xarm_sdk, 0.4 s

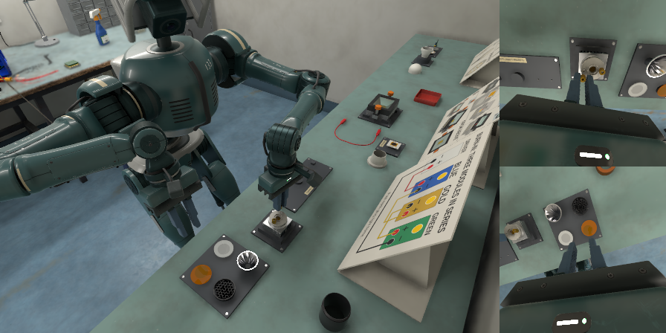R 353 -271 158, 33 -4 -94, -13 -99 -1, 24. L 443 -47 87, 0 1 -100, -18 -98 -1, 11. Base. Camera 714 -489 671, -48 58 -66, 79 62 -3
right.set_servo_cartesian([353.1, -271.1, 157.9, -179.7, -19.7, -7.6])
right.set_gripper_position(187)
left.set_servo_cartesian([442.9, -46.9, 87.1, -179.7, 0.2, -10.5])
left.set_gripper_position(82)
base.move(0.0, 0.0, 0.0)

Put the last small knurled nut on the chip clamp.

right.set_servo_cartesian([353.2, -271.1, 157.8, -179.7, -19.7, -7.6])
left.set_servo_cartesian([451.2, -49.1, 80.4, -180.0, 0.4, -10.6])
left.set_gripper_position(54)
base.move(0.0, 0.1, 0.0)
